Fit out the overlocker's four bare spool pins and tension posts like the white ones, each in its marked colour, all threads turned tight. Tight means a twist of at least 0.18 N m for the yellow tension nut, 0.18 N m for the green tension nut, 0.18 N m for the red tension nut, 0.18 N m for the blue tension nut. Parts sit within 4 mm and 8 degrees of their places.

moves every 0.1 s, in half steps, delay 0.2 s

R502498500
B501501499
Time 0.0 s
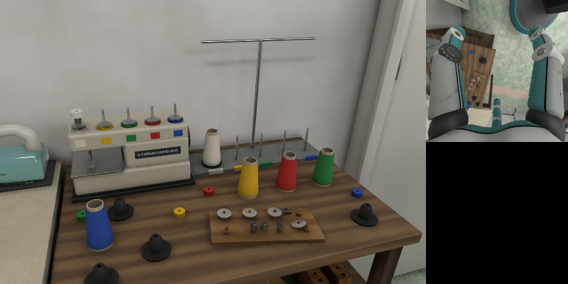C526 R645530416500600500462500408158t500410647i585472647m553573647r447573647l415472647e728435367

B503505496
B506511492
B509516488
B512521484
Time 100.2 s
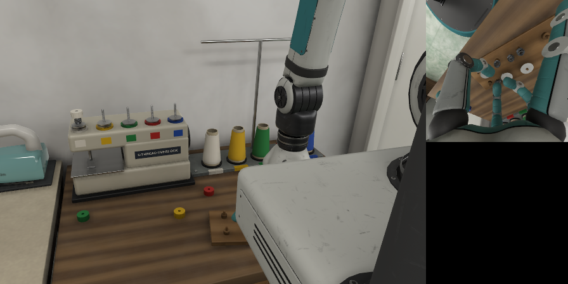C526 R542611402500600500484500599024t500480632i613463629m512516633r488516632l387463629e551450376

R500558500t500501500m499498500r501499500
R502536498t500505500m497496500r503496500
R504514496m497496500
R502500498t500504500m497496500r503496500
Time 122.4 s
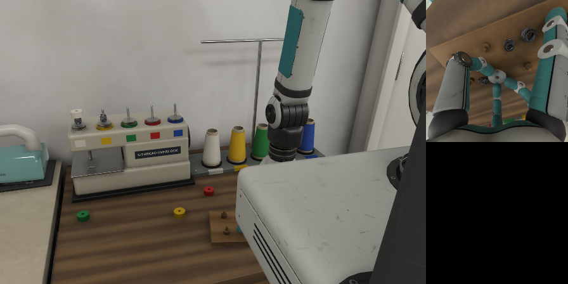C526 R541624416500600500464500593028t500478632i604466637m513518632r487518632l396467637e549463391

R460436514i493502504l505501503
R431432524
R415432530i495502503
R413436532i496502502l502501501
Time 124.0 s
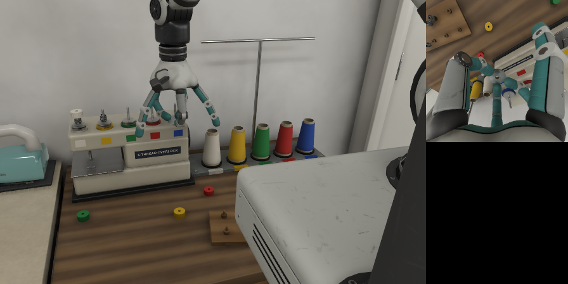C526 R476575441501600500464500593028t500478632i589471645m513518632r487518633l410471645e529458375

R461492573
R481508556
R493508529
hold
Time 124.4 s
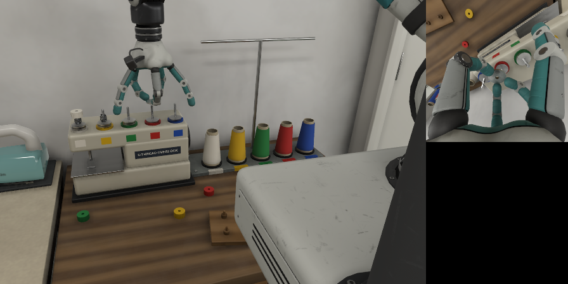C526 R465571454501600500464500593028t500478632i589471645m513518632r487518633l410471644e524467381

hold
hold
R504504500
R504510500
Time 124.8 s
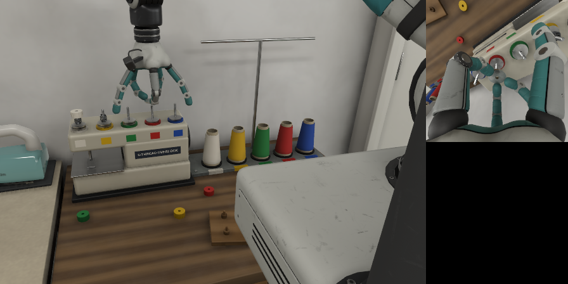C526 R464572458500600500464500593028t500478632i589471645m513518632r487518633l410471644e523471384

R502512498
R502508498m498496498r502495497l501500501
R502506498
R504506498
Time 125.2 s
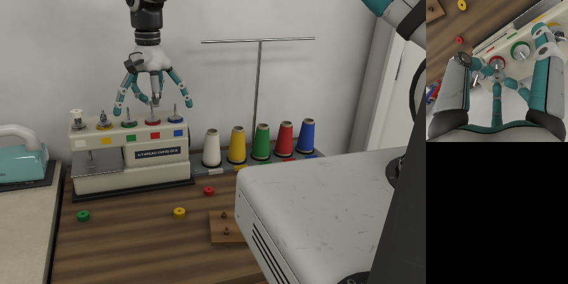C526 R464574458500600500464500593028t500478632i589471645m513518632r487518633l410471644e523471384

hold
hold
R502498498
hold
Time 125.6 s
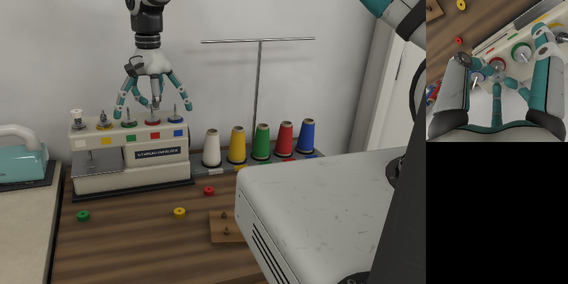C526 R464576458500600500464500593028t500478632i589471645m514518633r487517633l411471645e522472384

R502500498
R502516498
R502534498
R502538500
R502530500t500504498m498497498r502497498
R504516498t500501499m499499499r501499499
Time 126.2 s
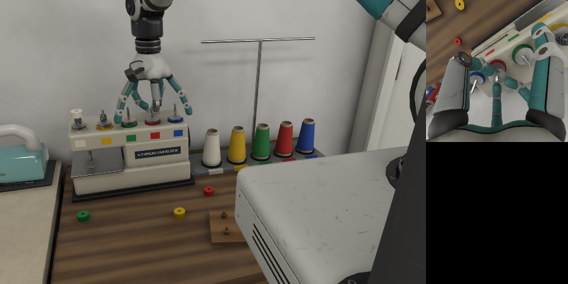C526 R464580458500600500464500593028t500478632i589471645m514518633r487517633l411471645e522474385

Rt500499500m500501500r500501500
R502498498r499501500
Rt500498500m501501500
Rm501502500r499502500
